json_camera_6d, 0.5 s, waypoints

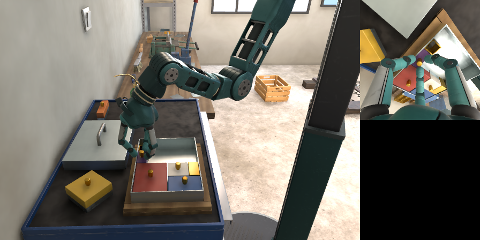R -106 87 759, 0 89 46, 97 -11 22, 24, tips 0 -20 153, 17 10 152, -18 10 153. Base. Camera 1485, 0 -87 -49
{"arm": {"position": [-0.106, 0.087, 0.759], "rotation": [-0.245, -0.448, 0.860, 0.969, -0.111, 0.219], "gripper": 0.024, "thumb": [0.000, -0.020, 0.153], "index": [0.017, 0.010, 0.152], "middle": [-0.018, 0.010, 0.153]}, "base": [0.000, 0.000, 0.000]}

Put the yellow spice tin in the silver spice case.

{"arm": {"position": [-0.161, 0.075, 0.702], "rotation": [-0.316, -0.452, 0.834, 0.947, -0.096, 0.307], "gripper": 0.025, "thumb": [0.000, -0.020, 0.153], "index": [0.017, 0.010, 0.152], "middle": [-0.018, 0.011, 0.153]}, "base": [0.000, 0.000, 0.000]}
